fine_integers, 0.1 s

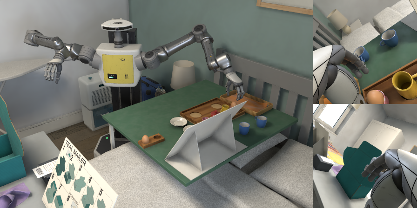R 497 -302 262, 58 -1 -81, 81 -2 58, 69, tips 12 8 134, 25 94 136, 7 93 135, -11 94 131. L 368 772 129, -1 0 -100, -69 -73 0, 63, tips 12 -11 134, 26 -91 135, 7 -91 135, -11 -44 71. Base. Camera 2108 469 978, -88 -9 -47, -10 100 -1
49675,-30206,26191,18890,18410,5963,6931,1163,816,13402,2481,9393,13558,661,9341,13550,-1135,9405,13139,36786,77232,12892,-29185,11622,97,6339,1210,-1106,13398,2557,-9056,13547,659,-9073,13514,-1064,-4373,7092,0,0,0

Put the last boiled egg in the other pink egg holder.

49674,-30223,26189,18903,18411,5983,6928,1211,850,13450,2479,9409,13558,658,9356,13552,-1130,9385,13137,37420,76456,13056,-29189,11629,93,6344,1252,-1066,13402,2554,-9078,13547,655,-9094,13517,-1064,-4374,7070,-1,0,-4
